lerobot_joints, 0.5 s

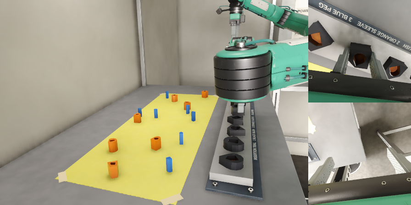R joints 116 65 -89 112 -70 108 -129, 480 -345 267, 0 0 -100, 0 -100 0, 110. L joints 83 48 -85 135 87 -93 -73, 392 165 48, 0 0 -100, -33 94 0, 40. Torso joints 561. Base. Camera 309 1012 326, 43 -86 -29, -90 -43 -5
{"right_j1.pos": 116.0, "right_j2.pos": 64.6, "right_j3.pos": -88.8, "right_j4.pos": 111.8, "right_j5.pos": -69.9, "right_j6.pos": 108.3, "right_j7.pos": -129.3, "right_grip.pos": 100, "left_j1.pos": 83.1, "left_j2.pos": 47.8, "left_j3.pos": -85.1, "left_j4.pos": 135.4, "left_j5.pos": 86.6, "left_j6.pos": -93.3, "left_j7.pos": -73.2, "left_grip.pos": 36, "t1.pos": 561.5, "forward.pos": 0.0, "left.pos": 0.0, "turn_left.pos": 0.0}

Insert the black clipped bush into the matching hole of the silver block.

{"right_j1.pos": 115.9, "right_j2.pos": 64.5, "right_j3.pos": -88.8, "right_j4.pos": 111.8, "right_j5.pos": -69.9, "right_j6.pos": 108.3, "right_j7.pos": -129.4, "right_grip.pos": 100, "left_j1.pos": 82.0, "left_j2.pos": 47.9, "left_j3.pos": -85.9, "left_j4.pos": 135.2, "left_j5.pos": 84.9, "left_j6.pos": -92.6, "left_j7.pos": -73.4, "left_grip.pos": 0, "t1.pos": 561.3, "forward.pos": -0.1, "left.pos": -0.1, "turn_left.pos": 0.0}
